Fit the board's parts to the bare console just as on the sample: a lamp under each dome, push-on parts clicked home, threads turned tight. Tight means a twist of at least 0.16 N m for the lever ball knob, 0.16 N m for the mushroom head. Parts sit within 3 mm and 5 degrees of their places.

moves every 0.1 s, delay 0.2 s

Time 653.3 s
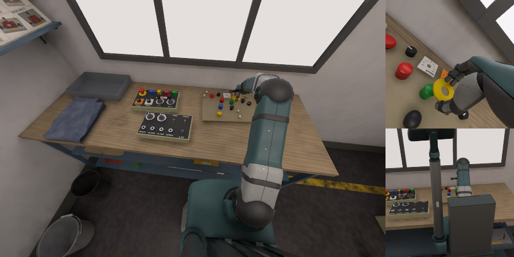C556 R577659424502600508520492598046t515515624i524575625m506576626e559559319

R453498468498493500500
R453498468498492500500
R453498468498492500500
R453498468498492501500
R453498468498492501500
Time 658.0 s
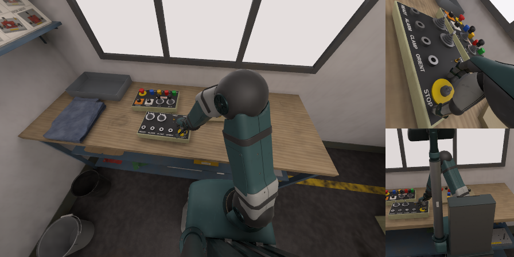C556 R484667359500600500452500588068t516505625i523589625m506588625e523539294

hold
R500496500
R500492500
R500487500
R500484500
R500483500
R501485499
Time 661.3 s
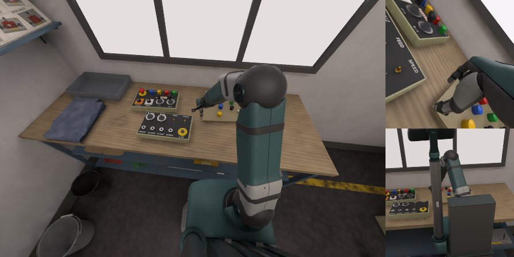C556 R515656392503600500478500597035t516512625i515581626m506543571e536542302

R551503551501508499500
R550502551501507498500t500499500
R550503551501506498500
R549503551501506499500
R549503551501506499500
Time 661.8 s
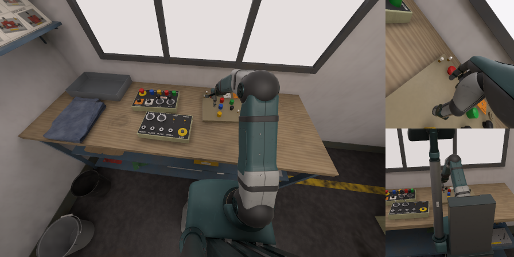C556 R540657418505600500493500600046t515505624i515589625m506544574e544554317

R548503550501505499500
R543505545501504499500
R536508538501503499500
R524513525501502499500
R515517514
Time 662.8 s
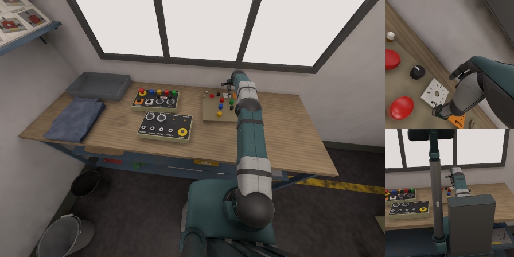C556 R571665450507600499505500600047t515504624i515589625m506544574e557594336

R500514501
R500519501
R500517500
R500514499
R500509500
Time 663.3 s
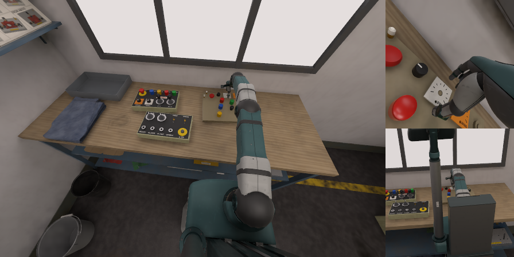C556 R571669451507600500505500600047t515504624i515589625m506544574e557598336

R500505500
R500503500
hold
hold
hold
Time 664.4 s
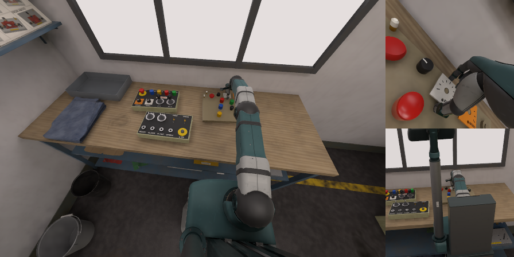C556 R571674451507600500505500600039t515509624i515584625m506544574e557600337

Rt500501500i500498500
Rt500505500i500495500m500500498
Rm500500497
Rt500506500i500494500m500500497
Rt501506500m500500497
Ri501494500m500500497
Rm500500497
R501495500500501501500i501494499m500500497
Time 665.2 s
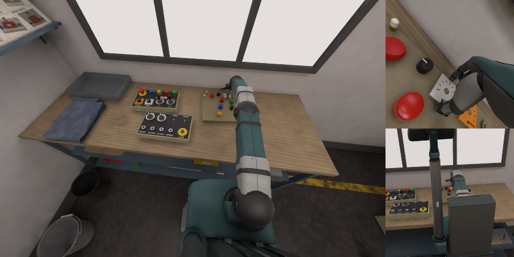C556 R571674451507600500505500600036t515511624i515581626m506544571e557600337

R501485500500502501500
R498472498501503502500t500506499m500501498
R493462495502504504500
R483460488502505505500
R471464480502504505500
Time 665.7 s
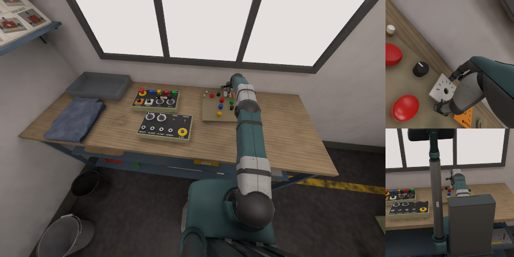C556 R570666450505600501508499600036t516511624i516580625m506544566e557591335

R461472474502502505500
R456480470502501506500
R454487469502501506500
R453489468501501506500
R452488468501500506500
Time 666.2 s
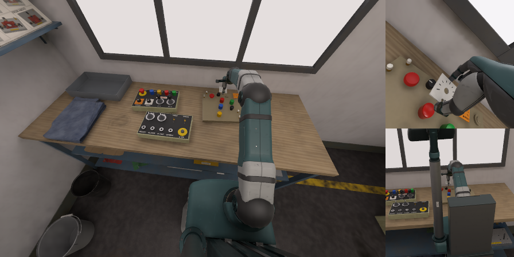C556 R553651439495600505513495599036t516511624i516580625m506545566e549564324

R452488468501500506500
R452489468501500506500
R452489469500499507500
R452488469500499506500
R452488469500499507500
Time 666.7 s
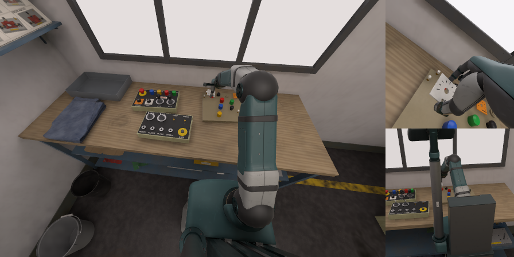C556 R528645422484598508514494599036t516511624i516580625m506545566e540550312

R452488469500498507500
R452489469500498507500
R452489469500498507500
R451488468500497507500
R451488468500497507500
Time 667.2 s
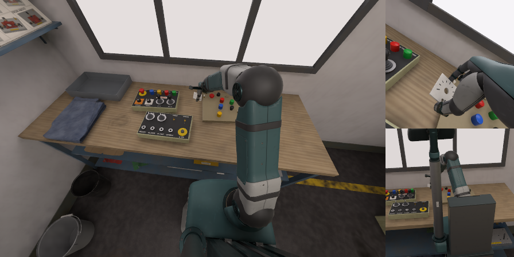C556 R504639407473596509512494599036t516511624i516580625m506545566e534541301

R452489468499497507500
R452493469499497507500
R452498469499496507500
R458514473498498507500
R470534481498500507500
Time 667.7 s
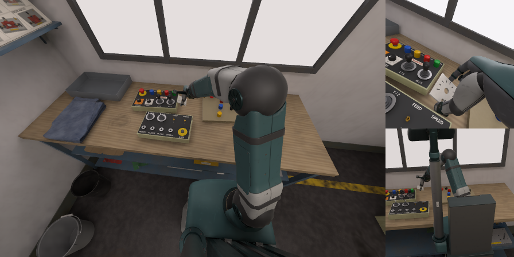C556 R479634391461592507507495600036t516511624i516580625m506545566e528537292

R483548489498503507500
R493551495499504507500
R498544498499505506500
R501534499499504504500
R501522500500503503500
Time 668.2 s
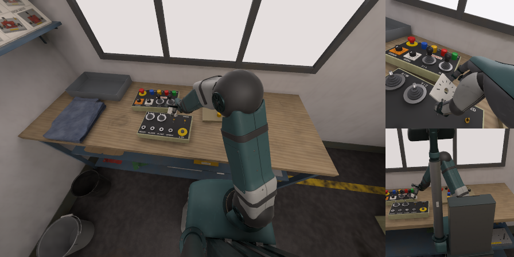C556 R468653384450587506511499599036t515511624i516580625m506545566e521545301

R501510500
R501502500500500500500
hold
hold
R503505500
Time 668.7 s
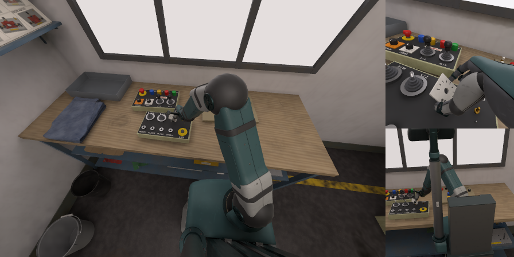C556 R468661384448585507514500599036t515511624i516580625m506545566e519548304

R505511500
R505511501
R502508501500500500500
R499506500
R498505500
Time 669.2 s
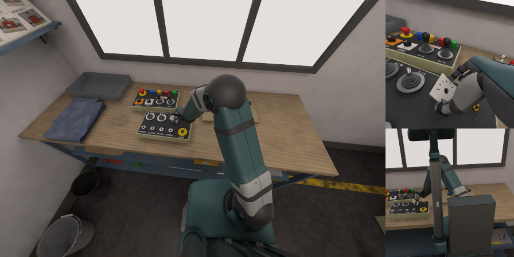C556 R470664384448585508514500599036t515511624i516580625m506545566e519549305

R498505500
R500505500
hold
hold
hold
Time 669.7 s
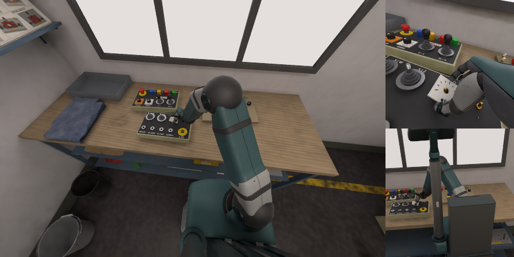C556 R469667384448585508514500599036t516511624i516580625m506545566e518551307

hold
R500500501
R500500501500501501500
hold
R500500500500500500500
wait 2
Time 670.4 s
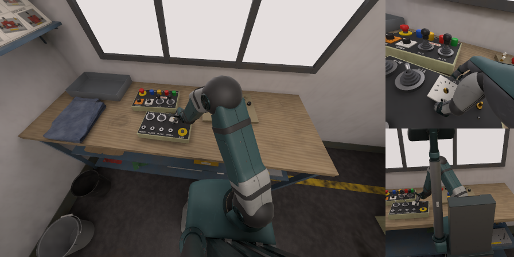C556 R469667384448585508515500599036t516511624i516580625m506545566e518551307

Rt500505500i500496500
Rt500502500i500499500
Rt500499500i500501500
Rt500497500i500503500
Rt500494500i500505500
Rt500493500i500506500m500499504
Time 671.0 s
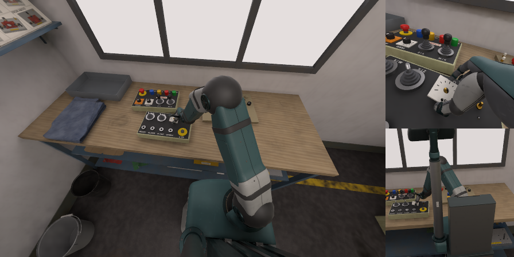C556 R469667384448585508514500599037t516511624i515581625m506545566e518551307

Rm500499505
Rt500498500i500502500m500500506
Rt500501500m500500504
Rm500500503
hold
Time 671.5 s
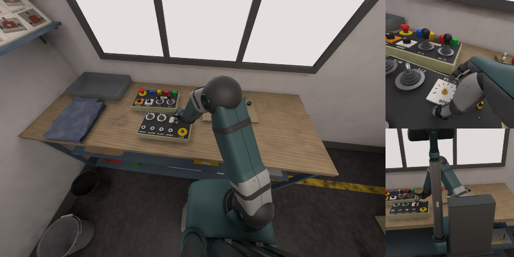C556 R469667384448585508514500599047t516504624i515588625m506544572e518551307

Rm500500501
hold
R501499501t500499500i500501500
R503491501500499499500
R506483503501499497500
R517480509501499495500i500501500
R530484517501501494500
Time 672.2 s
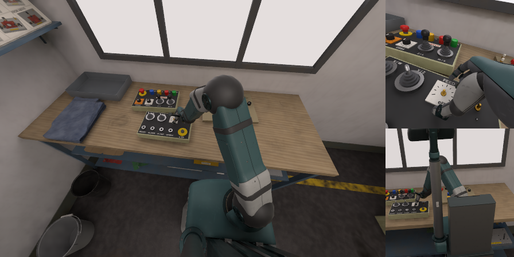C556 R470665385449585508514500599047t516504624i515588625m506544574e518550307

R543490524501502492500
R551494528502502491500
R556496530501502490500
R557497531501502490500
R557498531500502491500
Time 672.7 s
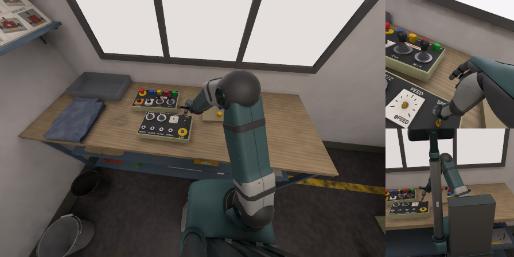C556 R489659395460591510515495599047t516504624i515589625m506544574e526547306

R557498531500502491500
R558497531500502491500
R558498531500501491500
R558498531499500491500
R558498531499500491500
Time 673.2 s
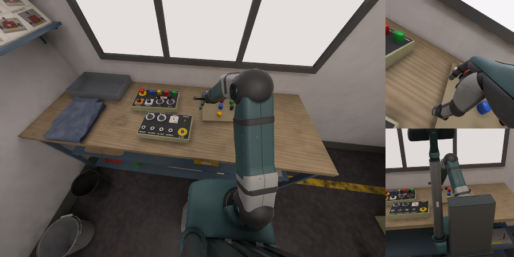C556 R518658411476596511518493598047t516504624i515589625m506544574e536549311

R558497531499500491500
R557497531498499491500
R557498531498499491500
R557498531498499491500
R557498530498498492500
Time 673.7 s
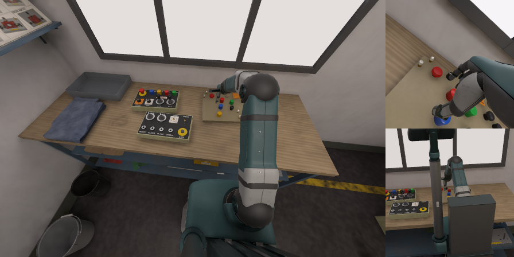C556 R551657428493600507515494599047t516504624i515589625m506544574e549559321

R557498530498498492500
R557499531497497492500
R556500530497497492500
R548506527498497493500
R538513521499497494500
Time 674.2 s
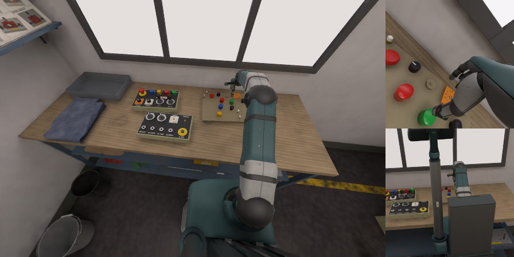C556 R580656444507600501510498599047t516504624i515589625m506544574e560579331

R523519513499497495500
R510519506499497497500
R503512502500498498500
hold
hold
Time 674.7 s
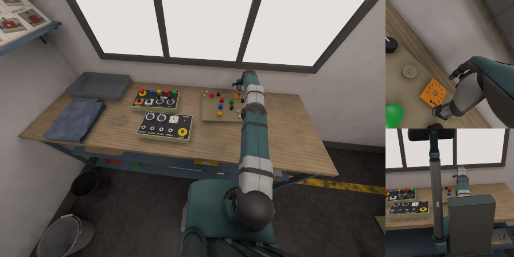C556 R591664449514599498505501600047t516504624i515589625m506544574e565601335

hold
R500507500
R500514500
R500519500501499499500
R500517500502499499500
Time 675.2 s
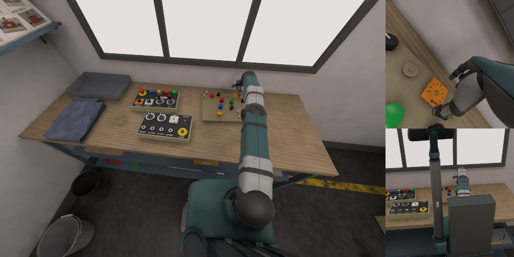C556 R591667449514599499505500600047t516504624i515589625m506544574e565603335

R499513500
R499509500
R500506500
R500503500
hold
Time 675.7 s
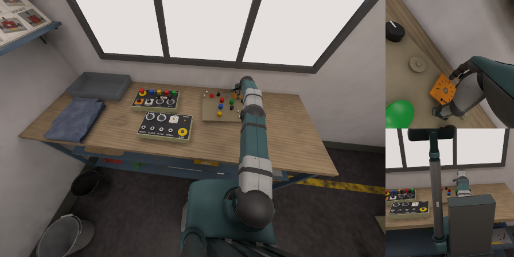C556 R591674449515599501504499600047t516504624i515589625m506544574e565604335

hold
hold
Rt500506500i500494500
hold
Rt500506500i500494500
Rt500505500i500495500
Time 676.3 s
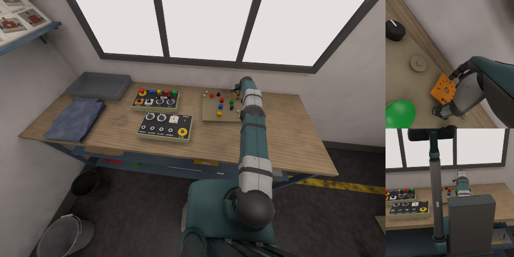C556 R591674449515599501504499600042t516508624i515585625m506544574e565605336

Rt500505500i500495500
Ri500499500
Rt500501500i500498500
Rt500505500i500494500m500500498
Rm500500497
Rt500506500i500493500m500500497
Rm500500497
Rm500500497
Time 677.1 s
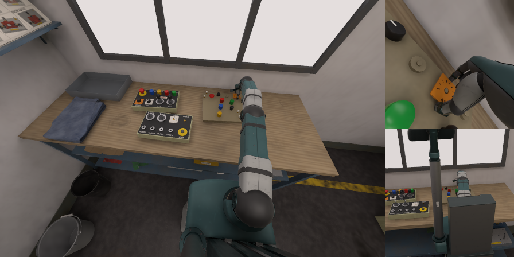C556 R591674449515599501504499600036t515512624i515581626m506544571e565605336

Rm500500497
R501495500500501501500
R501485500501503502500m500500497
R498472498502504503500
R492461494502505504500
R481462487502505505500
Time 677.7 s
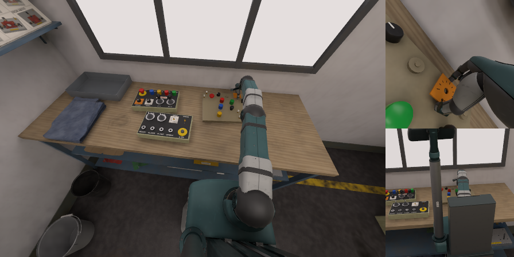C556 R591670449513599501507498600036t515512624i515581626m506544567e565599335

R468471478502504506500
R457483471502503506500
R453493467501502507500
R452499466501502507500
R452501467501502507500
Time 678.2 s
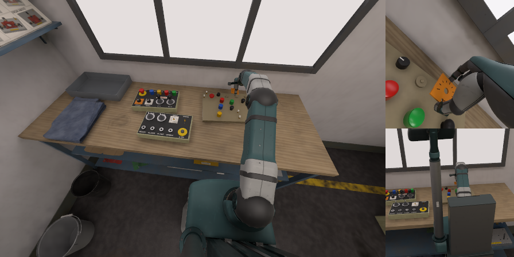C556 R576656440504600505514494599035t515512624i515581626m506544566e558570326

R451500467501501507500
R451501467500501507500
R451500467500501507500
R451500468500500507500
R450500468501500507500
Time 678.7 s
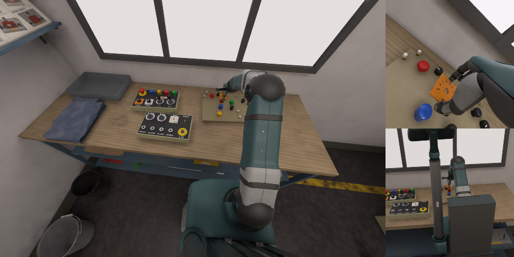C556 R554655425493599508517494598035t515512624i515581626m506544566e550556318

R451500467500500507500
R451500467500499507500
R450500468500499507500
R450500468500499508500
R450500468499498508500
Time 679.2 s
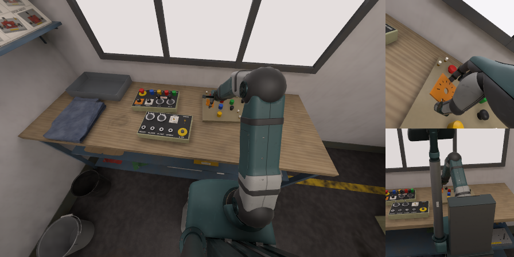C556 R529655408481598509518494598035t515512624i515581626m506544566e541547309

R450500467499497507500
R450500467499497507500
R453501469499497507500
R456504472498498507500
R464509477498498506500
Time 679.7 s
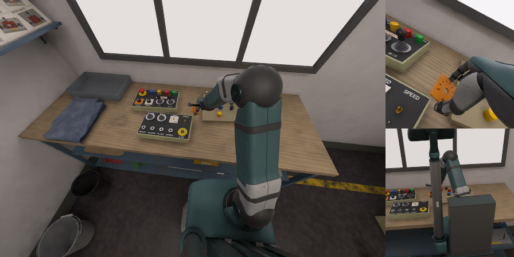C556 R501655390467594508515497599035t515512624i515581626m506544566e532541300

R476515484499499505500
R487514492499500503500
R495508497
hold
hold
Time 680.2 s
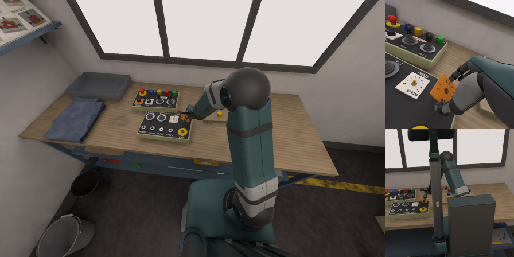C556 R488660381460591506513500599035t515512624i515581626m506544566e527543301

hold
R501504500
R502507501
R502509501
R501508501
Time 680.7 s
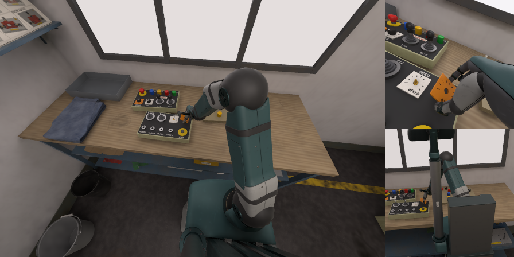C556 R488662381460591505513500599035t515512624i515581626m506544566e526544302

R500506500
R500504500
R500504500
R500504500
R500504500
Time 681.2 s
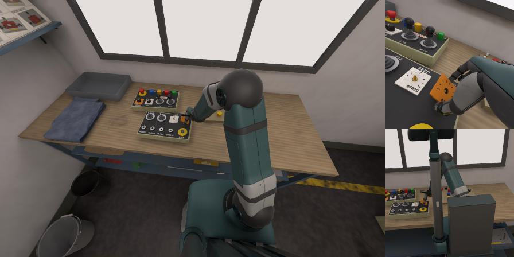C556 R488665381460591505513500599035t515512624i515581626m506544566e526545304

R500504500
hold
hold
hold
R501500500501501501500
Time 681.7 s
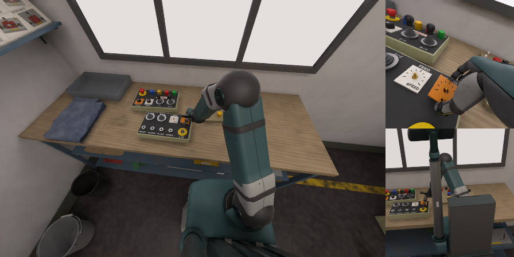C556 R488667381460591505513500599035t515512624i515581626m506544566e525546305

hold
R501500499
hold
hold
hold
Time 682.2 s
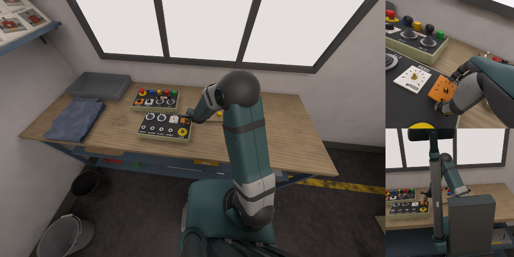C556 R488667381459591506514499599035t515512624i515581626m506544566e525546305

Rt500503500i501497500
Rt499500500i500499500
Rt500498500i500502500
Rt500496500i499504500
Rt501494500i500507500m500500502
Rt500496500m500500505
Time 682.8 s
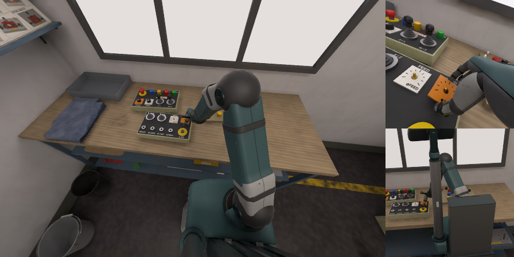C556 R488667381459591506514499599038t515510624i515582626m506544566e525546305

Ri501503500m500500506
Rm500500506
hold
hold
R500496500t500503500i500499500m500500501
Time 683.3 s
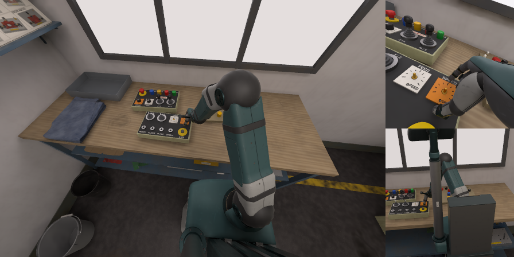C556 R488667381459591506514499599045t515505624i515588626m506544572e525546305

R500492500t500507500i500495500m500500498
R500487500t500502500i500499500m500500501
R501484500t500505500i500495500m500500499
R501483500t500497500i500502500m500500502
R500485500m500500501
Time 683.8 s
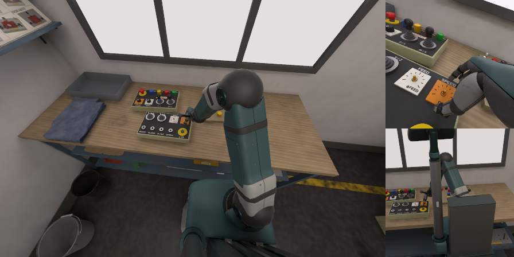C556 R488663381459591506514499599040t515510624i515585626m506544573e527544302

R500491500
hold
R500500500
hold
R500499501t500506500i500496500
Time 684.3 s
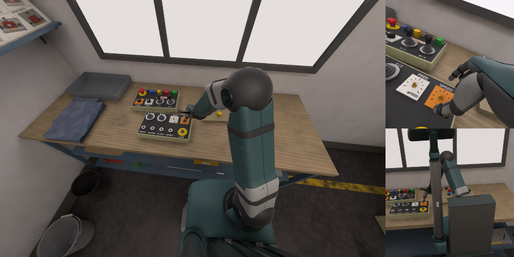C556 R488658381459591506514499599043t515507624i515587626m506544574e528541299

R503494505500499498500t500512500i500490500
R506490512500498497500i500490500
R512491523500498495500t500509500i500490500
R517494535500499494500t500502499i500497499m500500499
R523498545501498492500t500501500i500496500m499500500
R528500552501497491500t500499500i500497500m499500500
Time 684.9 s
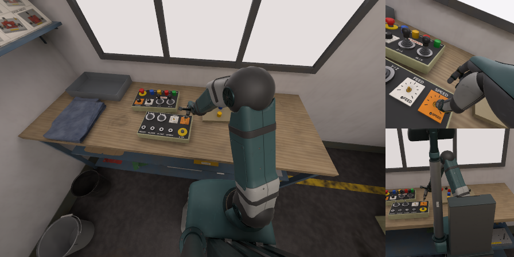C556 R492655388464593506512499599025t515519624i515575626m506544574e529542302

R530502555500497490500t500503500i500493499m500500499
R530502557500496490500t501501500i500498499m501500500
R530501557500495490500t500505499i500495499m501500499
R530501556500495490500t500501500i499503500m500500501
R531502556500495491500
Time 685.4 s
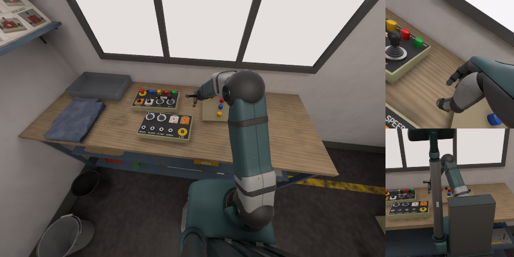C556 R506655415480598503506498600021t515521624i516570625m506543573e533555316

R530503555500495491500i500503501
R526504549500495492500
R522507540500495493500
R514512527500495495500
R508516515500496496500
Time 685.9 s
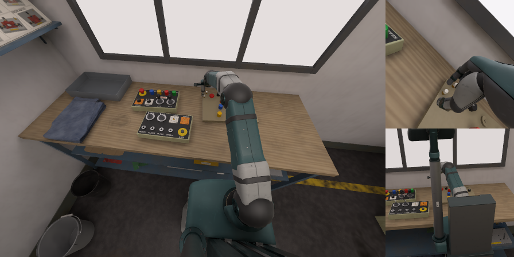C556 R520657440494600500497499600021t515522624i515573625m506543574e537573329

R503511506
R502504502
R501499501501500500500
R500500500
hold
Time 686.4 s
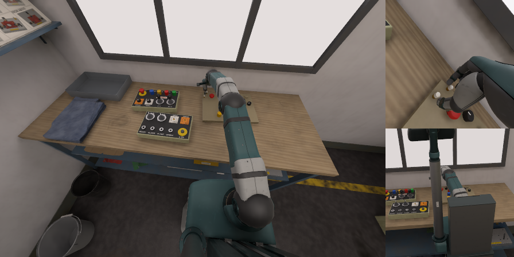C556 R524662448500600500492500600021t515522624i515572626m506543574e538586334

R500501500t500505500i500494500
R500509500
R500518500i500494499
R500522500t500503500i500494499
R500519500t500503500i500495500
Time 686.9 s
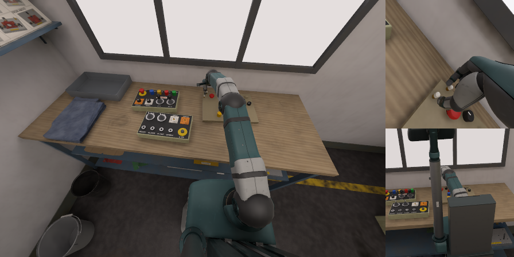C556 R524663448500600500492500600016t515525624i516568626m506543574e538587334

R500512500t500503500
R500506500t500504500i500496500
Rt500504500i500495500
Rt500504500i500495500
R500500500t500504500i501495500
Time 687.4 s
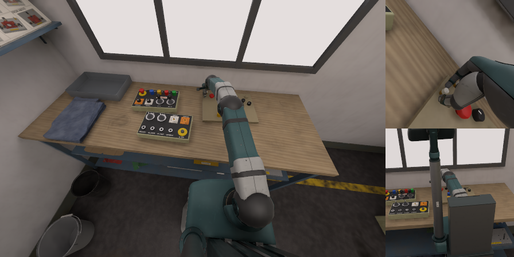C556 R524671448500600500492500600008t515529624i516562625m506543574e538591335

Rt500504500i501495500
Rt500501499i500498499
Rt500505498i500494497m500500499
Rt501510497i502490496m500500497
Rt501511497i502489496
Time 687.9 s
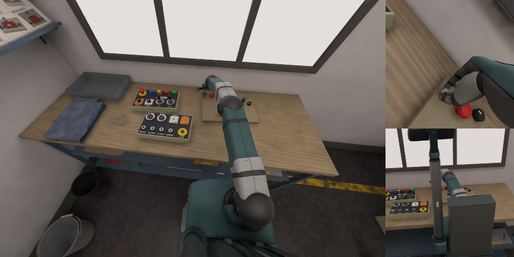C556 R524671448500600500492500600002t515533624i516557626m506543574e538591336

Rt501511497m500500497
Rm500500497
R500499500m500500497
R497491498m500500497
R492484494500499500500
